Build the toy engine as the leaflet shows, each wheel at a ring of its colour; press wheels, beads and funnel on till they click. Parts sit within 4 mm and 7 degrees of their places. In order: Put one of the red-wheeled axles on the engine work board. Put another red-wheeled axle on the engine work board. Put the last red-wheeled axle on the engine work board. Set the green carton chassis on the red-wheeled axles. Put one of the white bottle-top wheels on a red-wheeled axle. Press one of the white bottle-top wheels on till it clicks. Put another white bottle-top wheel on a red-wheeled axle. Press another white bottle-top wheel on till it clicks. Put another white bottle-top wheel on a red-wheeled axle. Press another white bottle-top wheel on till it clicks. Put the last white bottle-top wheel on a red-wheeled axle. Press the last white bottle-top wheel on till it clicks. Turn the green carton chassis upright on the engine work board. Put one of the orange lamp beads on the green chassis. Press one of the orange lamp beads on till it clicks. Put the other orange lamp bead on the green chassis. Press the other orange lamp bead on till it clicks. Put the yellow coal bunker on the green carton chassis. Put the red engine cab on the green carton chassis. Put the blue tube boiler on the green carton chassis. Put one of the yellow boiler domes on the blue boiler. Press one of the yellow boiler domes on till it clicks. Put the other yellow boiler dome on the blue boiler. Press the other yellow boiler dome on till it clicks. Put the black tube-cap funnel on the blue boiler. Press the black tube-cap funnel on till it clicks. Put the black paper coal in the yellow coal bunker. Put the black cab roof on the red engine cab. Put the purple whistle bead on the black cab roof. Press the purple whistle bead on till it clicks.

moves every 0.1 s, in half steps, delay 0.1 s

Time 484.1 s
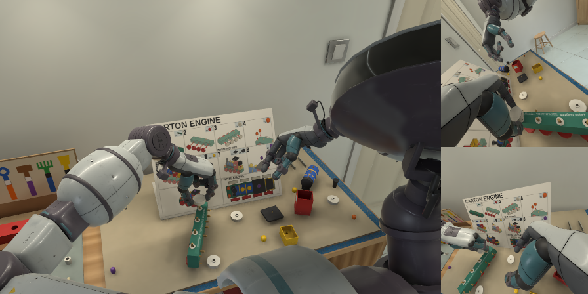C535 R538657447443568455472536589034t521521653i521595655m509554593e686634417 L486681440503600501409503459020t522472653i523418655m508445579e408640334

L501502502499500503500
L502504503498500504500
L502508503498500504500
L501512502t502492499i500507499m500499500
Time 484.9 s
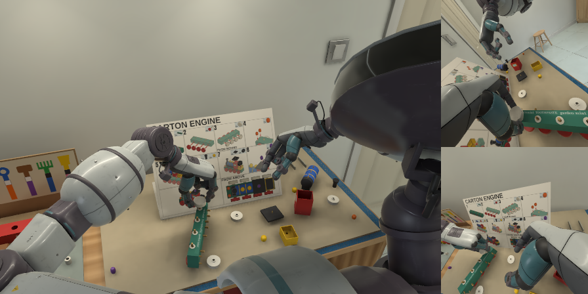C535 R538657447443568455472536589034t521521653i521595655m509554593e686634417 L486683441501600500409501459020t523471653i523418655m508444579e408640335

L500510500
L500510500
L500508500
L500510500
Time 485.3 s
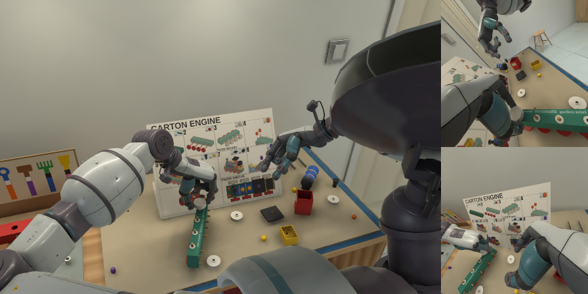C535 R538657447443568455472536589034t521521653i521595655m509554593e686634417 L486685441501600500409501459020t523471653i523418655m508444579e408641335

L500510500
L500510500
hold
L500502500
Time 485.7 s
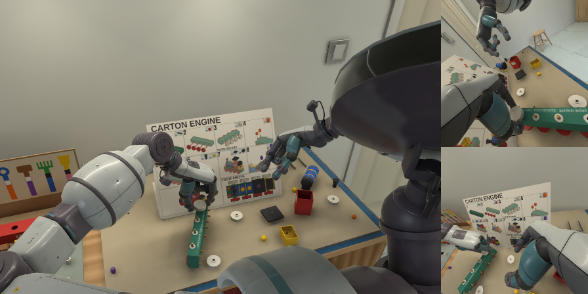C535 R538657447443568455472536589034t521521653i521595655m509554593e686634417 L486687441501600500409501459020t523471653i523418655m508444579e408641335

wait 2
Lt500496499i501504499
Lt500499500i500501500
Lt500501500i500499500
hold
Lt500501500i500499500
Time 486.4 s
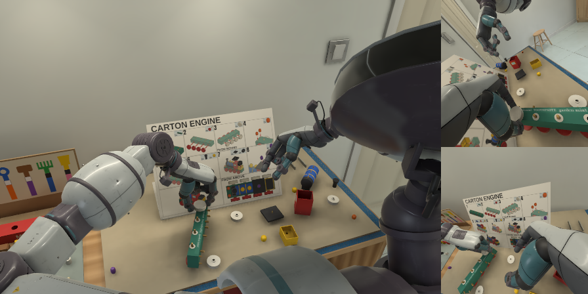C535 R538657447443568455472536589034t521521653i521595655m509554593e686634417 L486687441501600500409501459022t523473653i523416655m508444579e408641335

Lt500501500i500499500
Lt500504500i499496500
hold
Lt500502500i499496500m500501503
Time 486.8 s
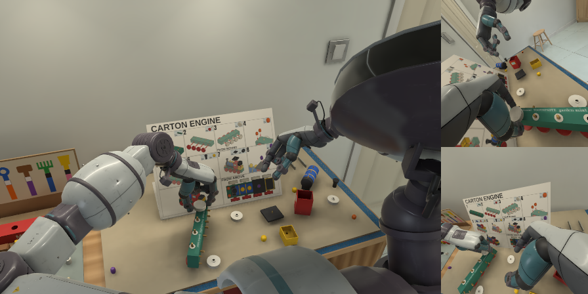C535 R538657447443568454472536589034t521521653i521595655m509554593e686634417 L486687441501600500409501459025t522475653i522414655m508444579e408641335

Lt500499500m500500507
L500498500t499498500m500500507
L500492500t499497500i500500499m500500507
L499480498m500500504
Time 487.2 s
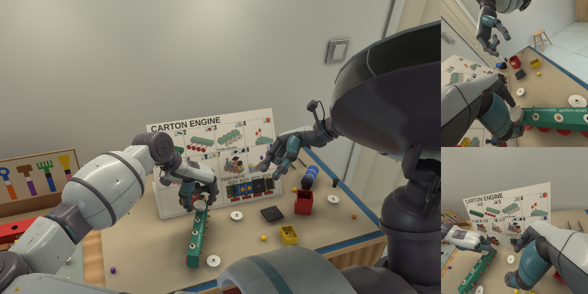C535 R538657447443568454472536589034t521521653i521595655m509554593e686634417 L486687441501600500409501459027t522475653i522411655m508444585e408641335

L499466494
L499466494m500500503
hold
L500496500
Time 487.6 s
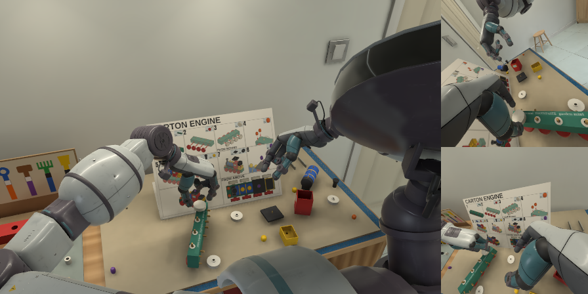C535 R538657447443568455472536589034t521521653i521595655m509554593e686634417 L486681440501600500409501459025t522473653i522411654m509445590e408639334

Lm500500502
hold
Lt500496500i500502500m500501502
Lt500495500i501504500
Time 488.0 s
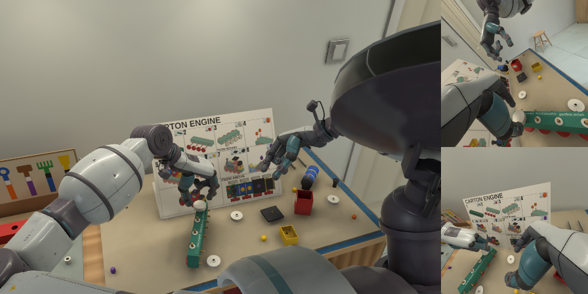C535 R538657447443568454472536589034t521521653i521595655m509554593e686634417 L486681440501600500409501459025t522473653i522411654m509445592e408639335

Lt500495500
Lt500495500i501504500
Lt500496500i500503500
Lt500496500i500503501
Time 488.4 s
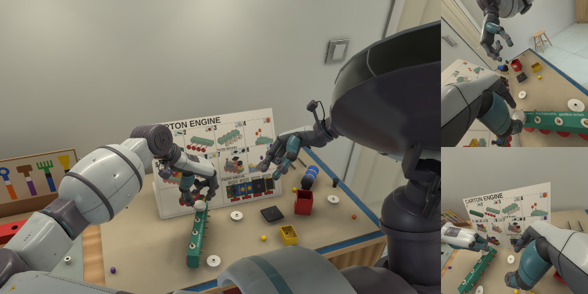C535 R538657447443568455472536589034t521521653i521595655m509554593e686634417 L486681440501600500409501459016t522467653i523415654m509446593e408639335

Lt500496500i500503501
Lt499496500i500504500
Lt499496500i500507500
Lt500495500i501507500
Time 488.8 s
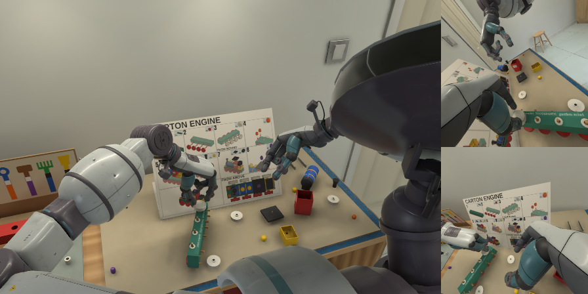C535 R538657447443568455472536589034t521521653i521595655m509554593e686634417 L486681440501600500409501459008t521462653i523420655m509446593e408639335

Lt500495500i501506500
Lt500495500i501507500
Lt500495500i501506500
Lt500495500i501506500
